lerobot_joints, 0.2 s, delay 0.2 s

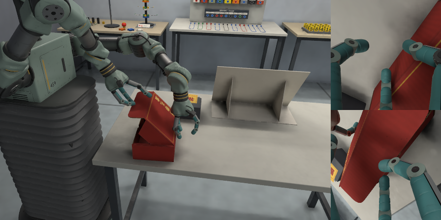R joints 139 5 -129 131 -120 56 105, 437 -20 976, 52 7 -85, -84 -12 -52, 60, tips 0 -81 146, 2 -5 141, -25 11 146. L joints 98 2 -119 53 -90 75 -87, 651 9 852, 15 -9 -99, -40 -92 2, 57, tips 0 36 147, 32 -18 147, -32 -18 147. Torso joints 295. Base. Camera 761 -867 1469, -19 84 -50, 98 22 1
{"right_j1.pos": 138.6, "right_j2.pos": 5.5, "right_j3.pos": -129.2, "right_j4.pos": 131.4, "right_j5.pos": -120.3, "right_j6.pos": 55.6, "right_j7.pos": 104.9, "right_grip.pos": 42, "right_thumb_x.pos": 0.0, "right_thumb_y.pos": -81.3, "right_thumb_z.pos": 146.2, "right_index_x.pos": 2.3, "right_index_y.pos": -4.7, "right_index_z.pos": 140.7, "right_middle_x.pos": -25.4, "right_middle_y.pos": 11.4, "right_middle_z.pos": 146.1, "left_j1.pos": 98.1, "left_j2.pos": 1.9, "left_j3.pos": -118.6, "left_j4.pos": 53.3, "left_j5.pos": -89.7, "left_j6.pos": 74.7, "left_j7.pos": -87.3, "left_grip.pos": 40, "left_thumb_x.pos": 0.0, "left_thumb_y.pos": 36.3, "left_thumb_z.pos": 146.6, "left_index_x.pos": 31.6, "left_index_y.pos": -18.4, "left_index_z.pos": 146.8, "left_middle_x.pos": -31.7, "left_middle_y.pos": -17.6, "left_middle_z.pos": 146.9, "t1.pos": 295.3, "forward.pos": 0.0, "left.pos": 0.0, "turn_left.pos": 0.0}

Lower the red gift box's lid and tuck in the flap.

{"right_j1.pos": 135.5, "right_j2.pos": 4.1, "right_j3.pos": -130.0, "right_j4.pos": 132.1, "right_j5.pos": -126.2, "right_j6.pos": 57.6, "right_j7.pos": 109.7, "right_grip.pos": 43, "right_thumb_x.pos": 0.0, "right_thumb_y.pos": -81.3, "right_thumb_z.pos": 146.1, "right_index_x.pos": 6.1, "right_index_y.pos": 12.2, "right_index_z.pos": 147.2, "right_middle_x.pos": -21.4, "right_middle_y.pos": 7.9, "right_middle_z.pos": 147.3, "left_j1.pos": 98.1, "left_j2.pos": 1.9, "left_j3.pos": -118.6, "left_j4.pos": 53.4, "left_j5.pos": -89.7, "left_j6.pos": 74.6, "left_j7.pos": -87.0, "left_grip.pos": 41, "left_thumb_x.pos": 0.0, "left_thumb_y.pos": 36.7, "left_thumb_z.pos": 146.8, "left_index_x.pos": 31.8, "left_index_y.pos": -18.6, "left_index_z.pos": 146.8, "left_middle_x.pos": -34.1, "left_middle_y.pos": -17.2, "left_middle_z.pos": 147.4, "t1.pos": 295.2, "forward.pos": 0.0, "left.pos": -0.1, "turn_left.pos": 0.0}
